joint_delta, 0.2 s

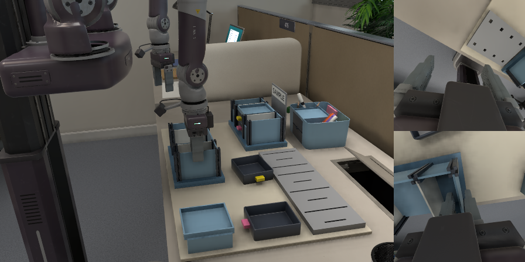R joints -18 30 67 87 3 -4 15, 298 -110 99, 0 0 -100, 0 -100 0, 22. L joints 40 28 42 117 -1 -7 -19, 242 340 176, -1 -1 -100, 34 -94 1, 94. Torso joints 838. Base. Camera 194 -982 534, 11 92 -39, 99 -14 -5

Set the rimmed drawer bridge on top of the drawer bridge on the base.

R500472493527507508493500 L501500500500499499500500 B500500500
